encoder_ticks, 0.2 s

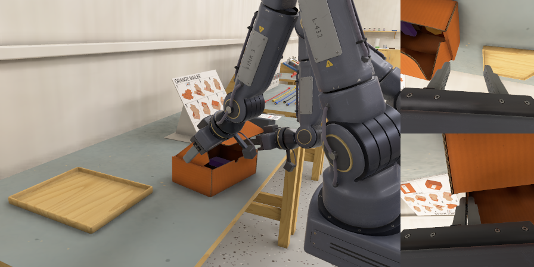R joints -23 60 -8 133 24 -82 -6, 490 -107 108, 95 -3 -31, 5 100 4, 2. L joints -27 25 -30 136 -8 -22 8, 463 179 153, 70 -14 -70, 1 98 -18, 61. Torso joints 514. Base. Camera -94 817 462, 62 -73 -29, -75 -66 2
1785,2736,1957,3556,2321,1111,1977,2,1743,2328,1704,3591,1958,1794,2134,61,514,0,0,2048

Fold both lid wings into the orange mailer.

1783,2732,1959,3552,2334,1130,1966,0,1891,2280,1844,3511,1845,1980,2214,93,514,0,0,2048
